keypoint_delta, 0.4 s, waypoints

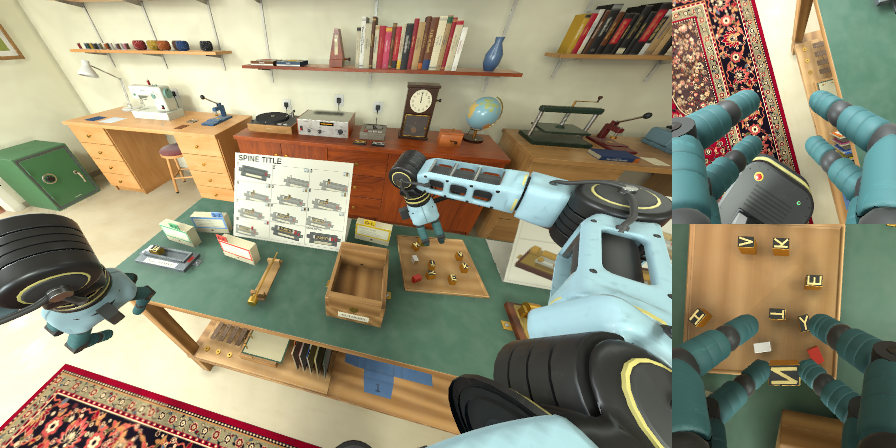R 265 422 455, 48 88 -1, -4 2 -100, 32, tips 19 -24 131, 19 24 131, -19 17 131, -19 -18 131. L -372 359 191, -42 88 22, 47 0 88, 32, tips 19 24 131, 19 -24 131, -19 -24 131, -19 24 131. Base. Head -29 40. Camera 580, 0 64 77, 100 0 0

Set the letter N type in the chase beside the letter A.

R382461449502503490491501482t500500500i500500499m500485495r500515495 L500500500498500496502500504i500500500m500500500r500500500
